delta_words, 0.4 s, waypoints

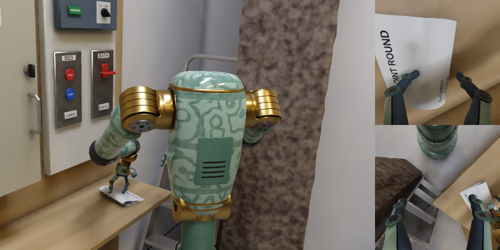R -11 475 1249, 0 100 0, -96 0 -29, 83, tips 0 -50 96, 0 49 97. L -220 613 1292, -23 94 -24, -65 -33 -69, 51, tips 0 31 97, 0 -30 97. Camera 1445, 2 26 97, 100 -6 0

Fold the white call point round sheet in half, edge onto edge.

R right 0 L right 4 away 5 tipnear 3 tipleft 3 close 8t500497500i500505500
